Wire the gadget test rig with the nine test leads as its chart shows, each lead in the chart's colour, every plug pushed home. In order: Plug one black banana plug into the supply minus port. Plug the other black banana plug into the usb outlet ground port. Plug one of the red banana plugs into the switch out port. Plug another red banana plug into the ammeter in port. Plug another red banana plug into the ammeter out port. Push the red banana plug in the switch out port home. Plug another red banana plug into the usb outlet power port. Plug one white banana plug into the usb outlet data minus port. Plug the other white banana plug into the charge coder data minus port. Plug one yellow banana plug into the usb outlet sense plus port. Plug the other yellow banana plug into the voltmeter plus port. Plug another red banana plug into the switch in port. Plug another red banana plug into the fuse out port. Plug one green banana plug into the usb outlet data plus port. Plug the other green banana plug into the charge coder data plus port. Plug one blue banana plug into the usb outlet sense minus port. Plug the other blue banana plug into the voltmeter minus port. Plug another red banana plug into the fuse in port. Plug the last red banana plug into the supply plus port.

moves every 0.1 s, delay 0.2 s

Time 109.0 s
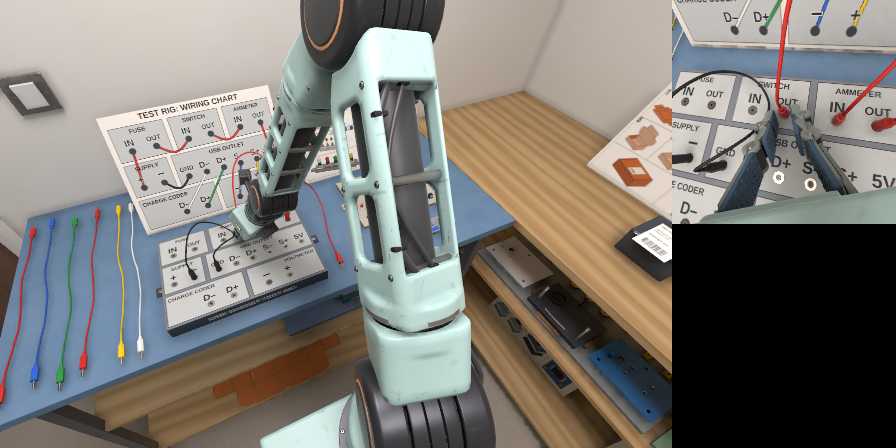C548 R443652385457581540570501572021e507519331

R501495499
R503488497
R505474495
R506460494
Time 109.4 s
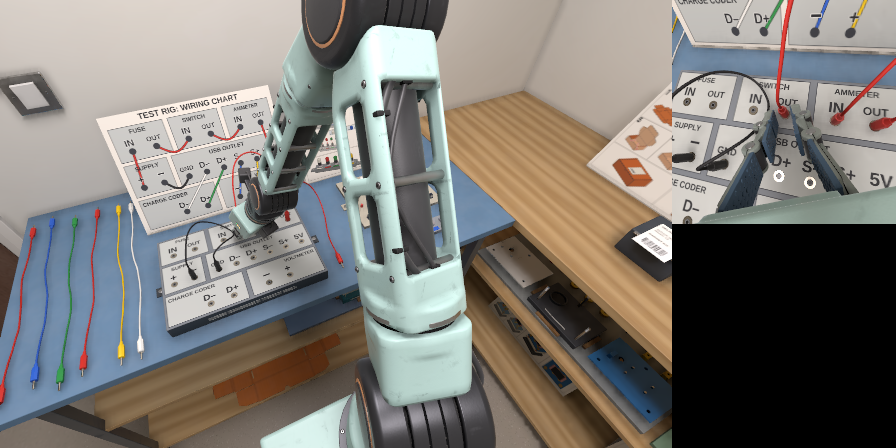C548 R443651385458581540569501572021e507518330

R506447495499501500500
R505440496498501499500
R504436497497501498500
R506439498494501497497
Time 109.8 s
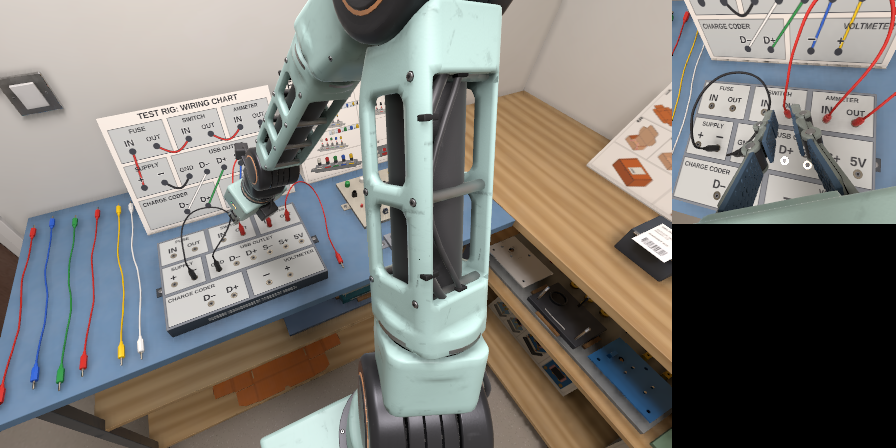C548 R446631383458582540570501571021e513508317

R516451497491501496500
R528468494488502495500
R541489491484504493500
R551506488480505490500
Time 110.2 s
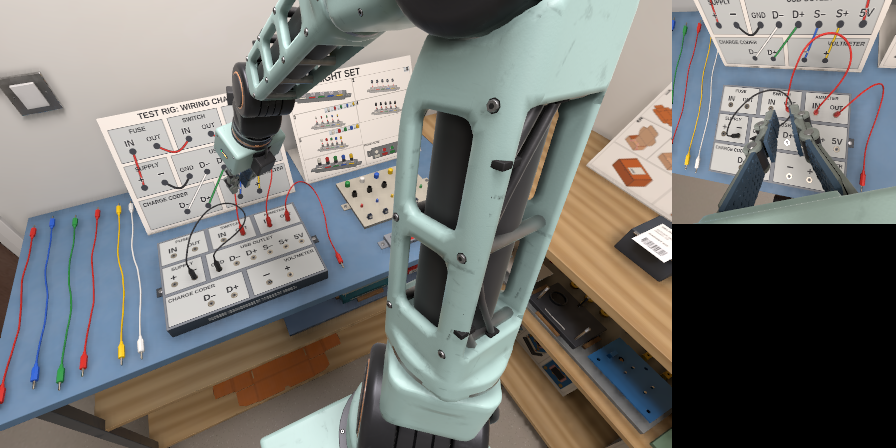C548 R450609381462586534571504570018e519500298

R556518487477505489500
R556523488476506487500
R556525488476506486500
R555526488477506485500
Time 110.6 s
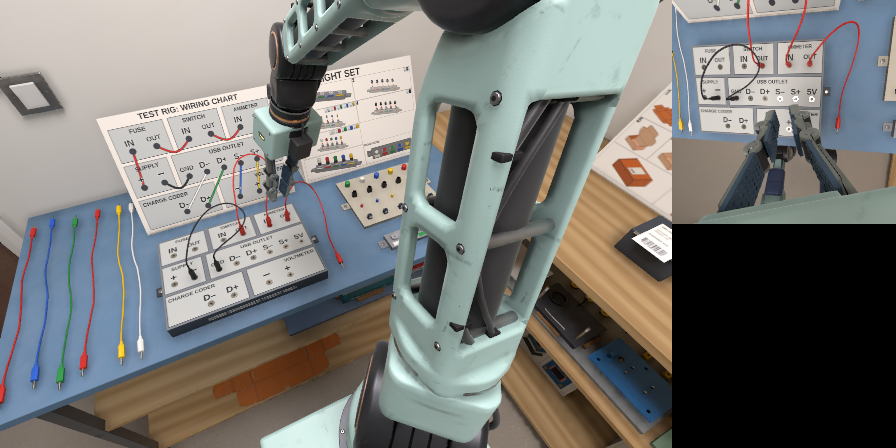C548 R473610376478597506578514562018e522501299

R549527493477506484500
R539527502477506483500
R520526519478506483500
R504526532480505483500
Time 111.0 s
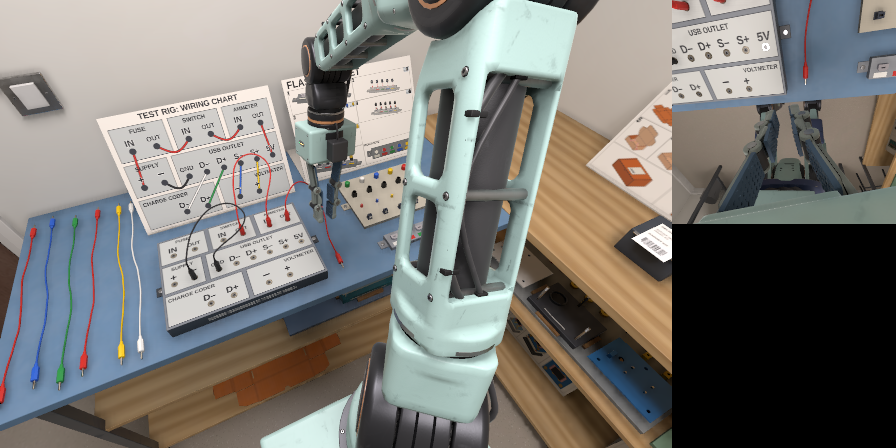C548 R494620372497597477585515551018e526508317

R493528536483504485500
R489528534487503487500
R489530530489503489500
R490538523491502491500
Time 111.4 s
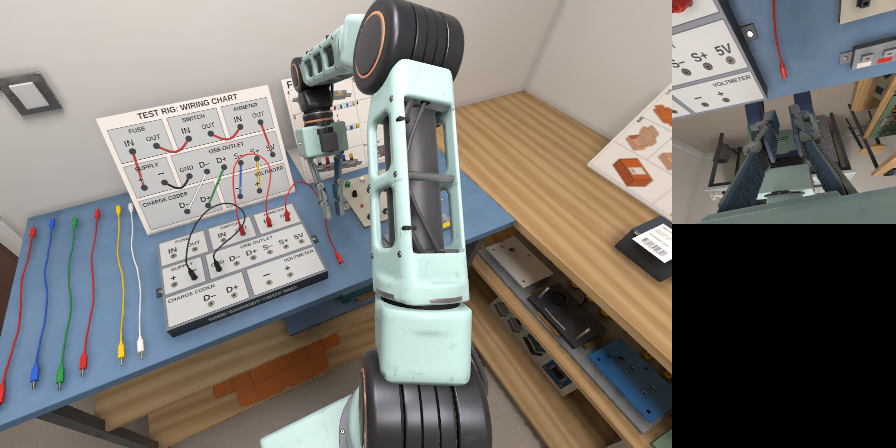C548 R497632385517583446592507540018e519533345

R494541515494501493500
R497533506497500496500
R500521501499500498500
R500510500
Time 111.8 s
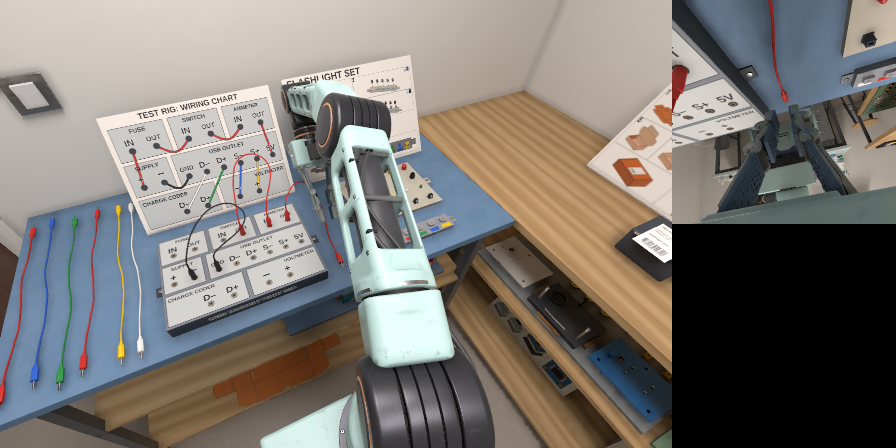C548 R494645393524573436593501536018e506565359

hold
R500501500
hold
R501501498500500500500
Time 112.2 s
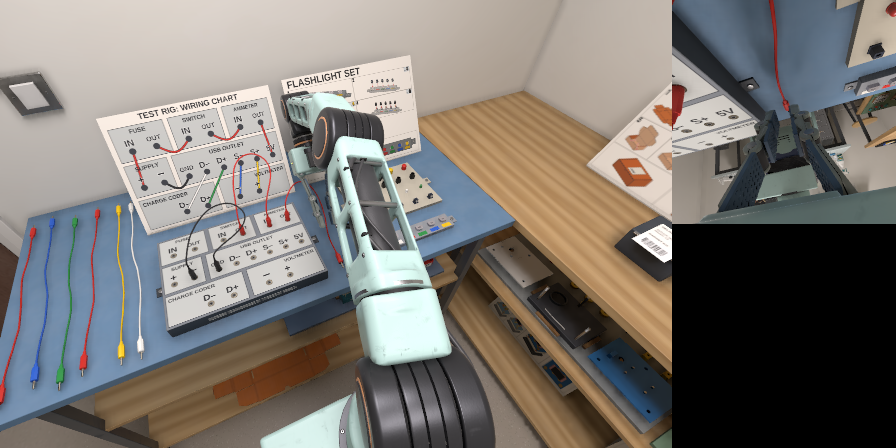C548 R493650394525572436593500536018e504571361

R503504493
R506509486
R509514477
R511518471
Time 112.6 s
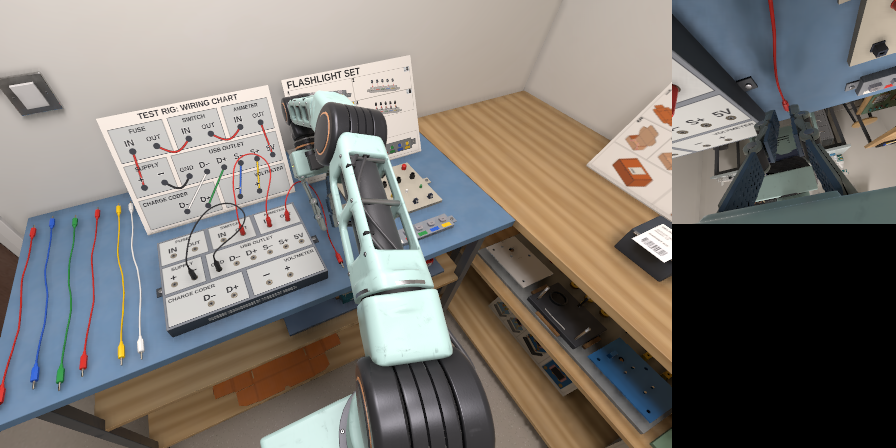C548 R495652391525572436593500536018e505568360

R511519472
R509517478
R505514487
R503510493
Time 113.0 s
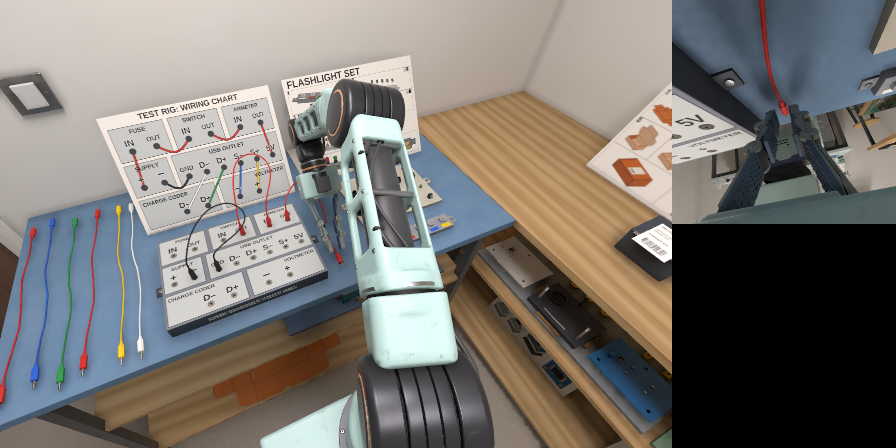C548 R499660380526572436593500536018e510559359

R501506497
R501504499499500500483
hold
hold
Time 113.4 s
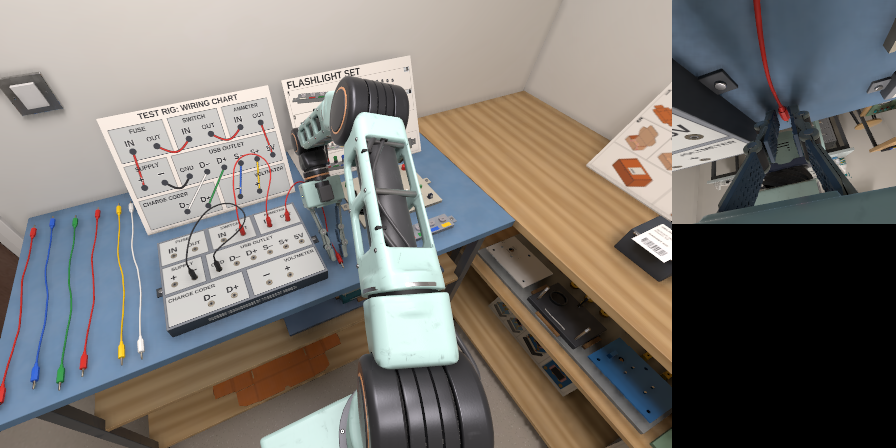C548 R500663378525572436593500536017e511558359

hold
hold
hold
R501498499
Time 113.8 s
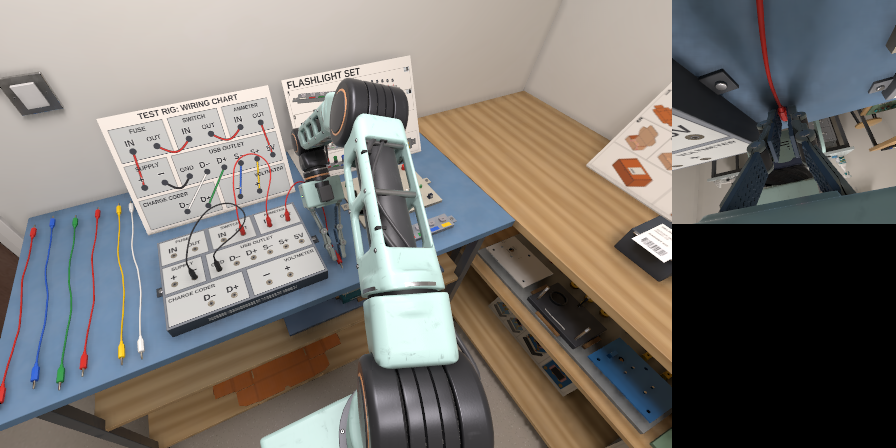C548 R500663377525572435593500536011e511559359

R501492499501500499500
R498481500505500499500e504477492
R495473500509501499500
R492469500516503498500
R489469501521505497500
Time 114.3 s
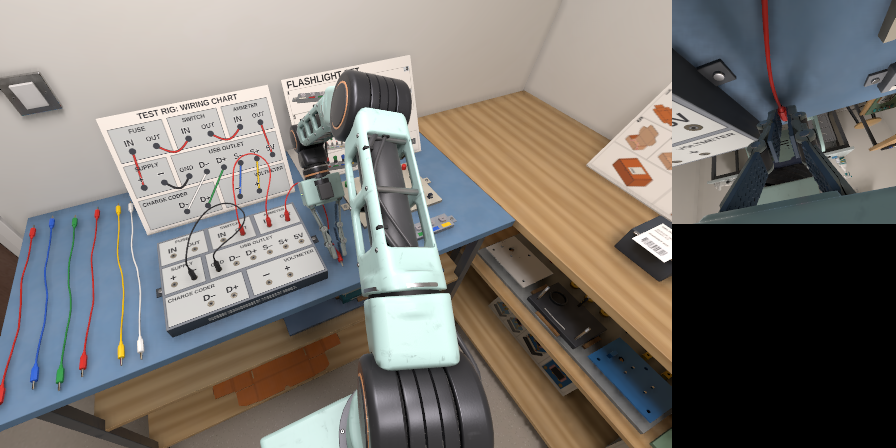C548 R500660377526572436593499536010e512554357

R487468501524506496500
R486469501526506497500
R486469500527506498500
R486469500527507499500
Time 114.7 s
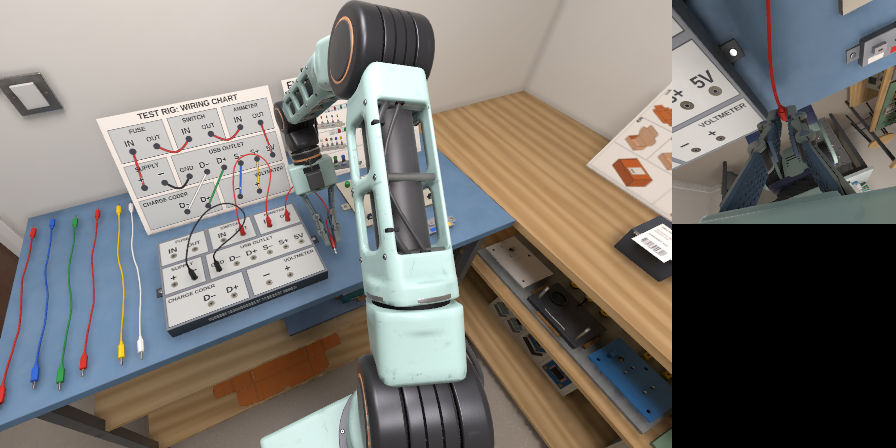C548 R495645377526588460595484527010e511530343

R486471501527507500500
R486472501527507501500
R486474500527507501500
R486477500527507502500
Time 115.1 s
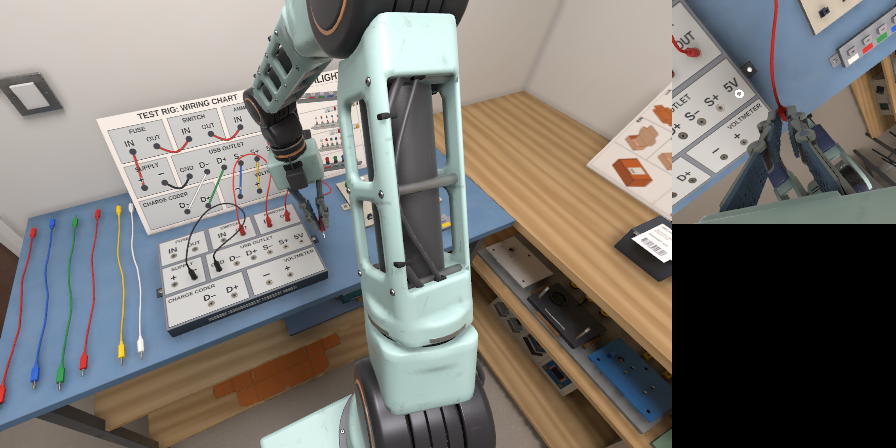C548 R490634377526596492596475511010e508511320

R486481501527507503500
R486483501527507504500
R486489500525506505500
R486497500523505505500
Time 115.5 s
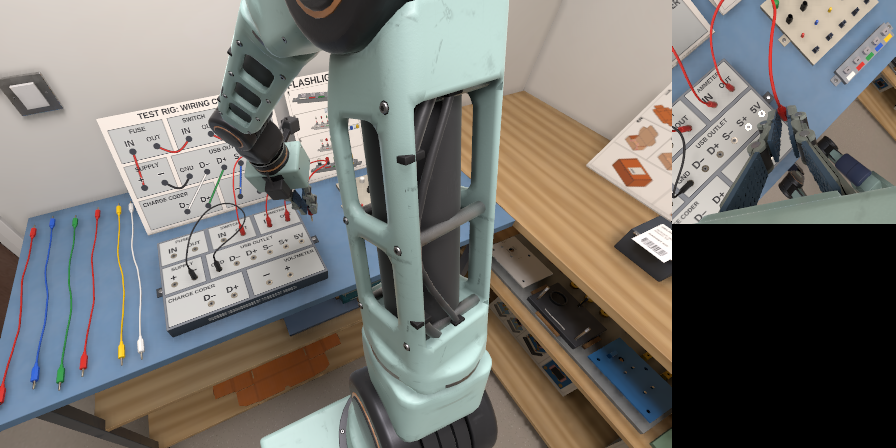C548 R483622378524591534597479488010e507502299

R489513501519504505500
R492528501514503504500
R495540500509502503500
R498544500505501502500e470521535
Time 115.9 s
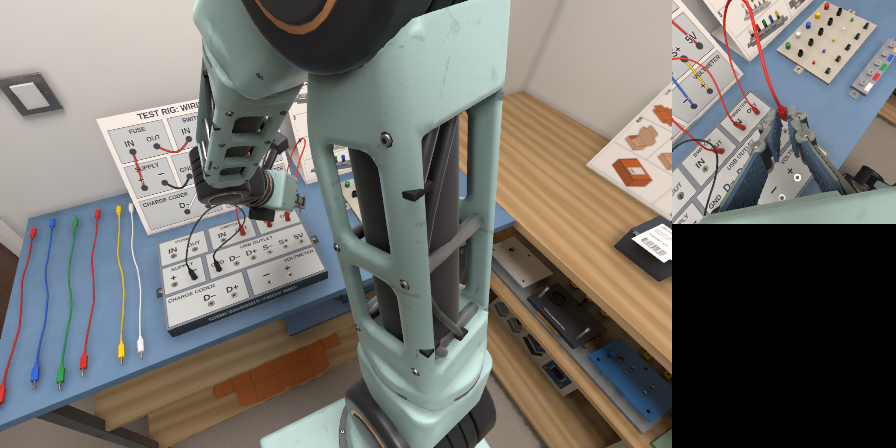C548 R478621378522576562597492475010e503501295

R500541500e475522533
R500533500
R500523499
R500514500
